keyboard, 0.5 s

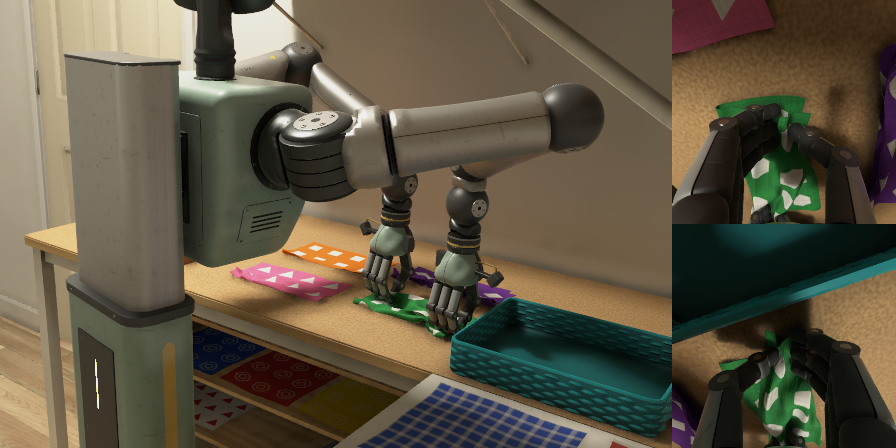R 240 575 1316, -2 100 -2, -76 -3 -65, 12, tips 0 -15 144, 23 14 146, 0 15 146, -23 14 146. L 126 575 1477, -3 100 -2, 81 4 59, 10, tips 0 14 143, 23 -13 146, 0 -13 146, -23 -13 146. Base. Camera 1373, 1 28 96, 100 -3 0

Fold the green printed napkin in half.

R> a2 s2 x12 thumb 0 12 -4 index 0 -6 -2 middle 0 -5 -2 ring 0 -5 -2 L> a3 s1 x10 thumb 0 -11 -4 index 0 5 -2 middle 0 5 -2 ring 0 6 -2
